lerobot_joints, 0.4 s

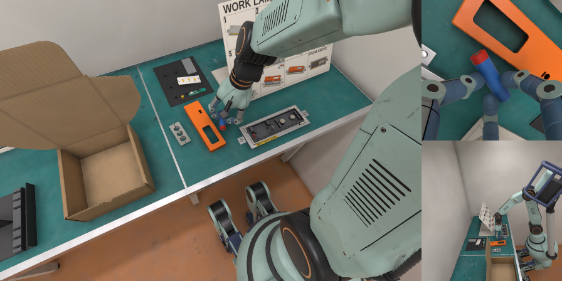R joints 8 -2 127 21 41 -35, 355 3 47, 7 20 -98, 98 19 11, 20, tips 0 -18 146, 17 10 147, -15 7 145. Torso joints 73. Base. Head -25 63. Camera 64 184 547, 41 -19 -89, -42 -91 0
{"j1.pos": 8.2, "j2.pos": -2.3, "j3.pos": 127.3, "j4.pos": 21.0, "j5.pos": 41.4, "j6.pos": -35.2, "grip.pos": 14, "thumb_x.pos": 0.0, "thumb_y.pos": -17.7, "thumb_z.pos": 146.1, "index_x.pos": 17.0, "index_y.pos": 10.0, "index_z.pos": 146.7, "middle_x.pos": -14.9, "middle_y.pos": 6.8, "middle_z.pos": 144.9, "t1.pos": 73.0, "forward.pos": 0.0, "left.pos": 0.0, "turn_left.pos": 0.0, "pan.pos": -24.8, "tilt.pos": 63.0}

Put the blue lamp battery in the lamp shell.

{"j1.pos": 8.3, "j2.pos": -3.5, "j3.pos": 127.4, "j4.pos": 19.9, "j5.pos": 42.1, "j6.pos": -32.2, "grip.pos": 4, "thumb_x.pos": 0.0, "thumb_y.pos": -15.1, "thumb_z.pos": 145.1, "index_x.pos": 10.8, "index_y.pos": 5.9, "index_z.pos": 144.1, "middle_x.pos": -11.0, "middle_y.pos": 7.0, "middle_z.pos": 143.5, "t1.pos": 73.0, "forward.pos": 0.1, "left.pos": 0.0, "turn_left.pos": 0.0, "pan.pos": -24.7, "tilt.pos": 63.0}
